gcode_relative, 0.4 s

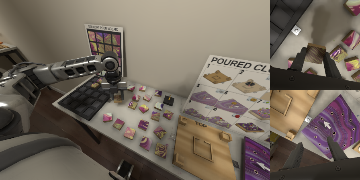R 296 -324 132, 0 0 -100, 69 -72 0, 58. L 367 255 66, 0 0 -100, 46 -89 0, 41. Base. Head 25 44. Camera 114 35 433, 65 30 -69, 42 -91 0

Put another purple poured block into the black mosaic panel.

T2 G91 G1 X37.5 Y111.4 Z-0.2 A-0.1 B-0.1 C-18.9 S30.9
